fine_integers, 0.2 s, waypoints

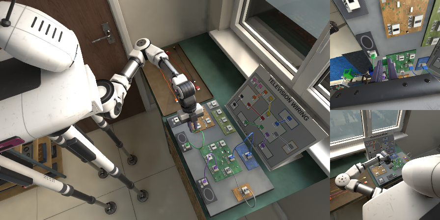R 578 -187 134, 0 -37 -93, 100 1 -1, 14. Base. Camera 377 -591 1006, 11 54 -83, 93 -36 -11
57815,-18653,13373,20081,20245,-3922,1393,0,0,0

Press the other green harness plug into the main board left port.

59625,-26821,12544,18342,18286,-6476,2,-2,-1,-1
